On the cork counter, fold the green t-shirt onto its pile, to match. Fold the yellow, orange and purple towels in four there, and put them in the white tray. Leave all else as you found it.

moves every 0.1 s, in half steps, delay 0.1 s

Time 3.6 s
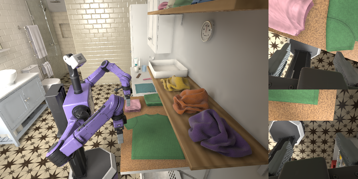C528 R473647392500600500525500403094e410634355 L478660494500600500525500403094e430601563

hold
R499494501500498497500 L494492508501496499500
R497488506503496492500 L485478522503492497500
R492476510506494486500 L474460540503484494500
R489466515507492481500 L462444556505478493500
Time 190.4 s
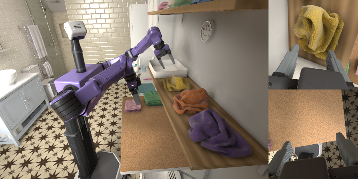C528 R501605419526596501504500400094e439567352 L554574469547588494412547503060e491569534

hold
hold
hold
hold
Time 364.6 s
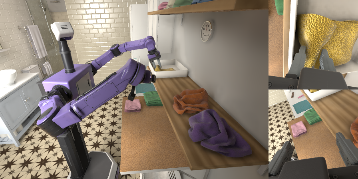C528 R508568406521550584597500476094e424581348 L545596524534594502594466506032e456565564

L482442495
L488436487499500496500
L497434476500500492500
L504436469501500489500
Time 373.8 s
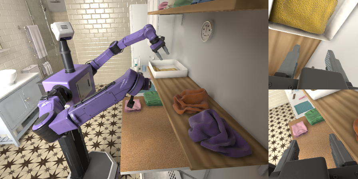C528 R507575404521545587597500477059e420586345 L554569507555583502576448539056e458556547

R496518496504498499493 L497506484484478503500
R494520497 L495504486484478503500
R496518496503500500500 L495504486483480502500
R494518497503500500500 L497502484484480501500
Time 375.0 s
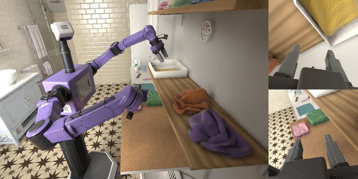C528 R504584402519539590598500479049e415591342 L552571499552585497553470579056e459557544

R496520496504500499500 L497504484486480502500
R494518497 L497504484486478502500
R494518497503498500500 L495502483483478502500
R494518497503498500500 L495502486483478502500
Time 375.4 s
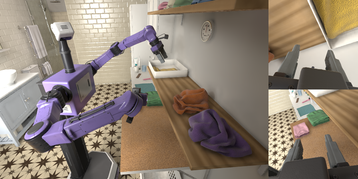C528 R504588401519537591598500479049e413592341 L551572496551586496542478588056e460558543

R496520496504498499500 L495502486483480502500
R496518496 L497504484484480501500
R496518496504500499500 L497504484484478501500
R496518496504500502500 L497504484483478502500
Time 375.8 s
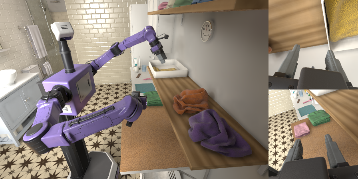C528 R503591401519535592598500480049e412593340 L551572493551586494532487594056e460558542

R494520497504498502500 L495502486483478502500
R494518497503498500500 L497502484483480502500
R494518497504498499500 L497504484484480501500
R496518496 L497504484484480501500
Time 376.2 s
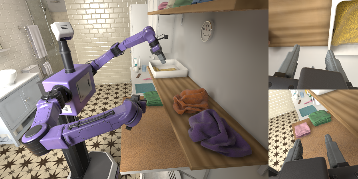C528 R502595400518533593598501481049e411595340 L550573490551585492518498598056e461559542

R496518496504500499500 L495504486483478502500
R496518496 L495502486483478502500
R494518497504498499500 L497502484483478502500
R494518497 L497502484484478503500
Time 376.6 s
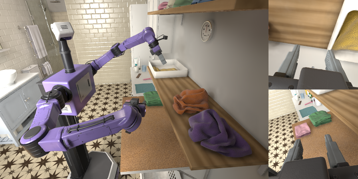C528 R501598399518531593598500481049e409596339 L549574488552585490504509600056e461559542

R494518497504498499500 L498504483484480503500
R496520496 L498506483484480506500
R496520496503500500500 L498508483484480506500
R496518496503500500500 L499508484485480508500
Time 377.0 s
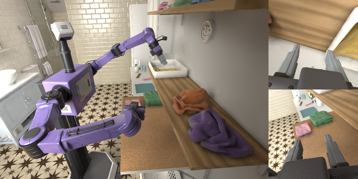C528 R501601398517529594598500482049e408597339 L549575485550586489491518598056e462560540

L499504490490486504500
hold
hold
hold
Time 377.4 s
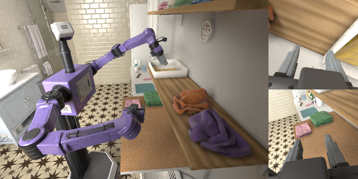C528 R500603398517528595598501482049e408598338 L549575483550586488484523596056e462561539

hold
L500500500
R500504500501498499500 L499502496497496503500
R499510499503498500500 L499504490493490504500
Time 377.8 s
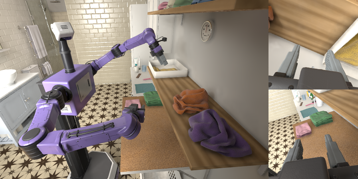C528 R500603398517528595598501482049e408598338 L549575483550586488484523596056e462561540

R496516498 L499506484487484506500
R496518496503500500500 L501508483484480506500
R495518494504500499500e494514500 L500508482483478508500
R494518497 L498508483484478506500
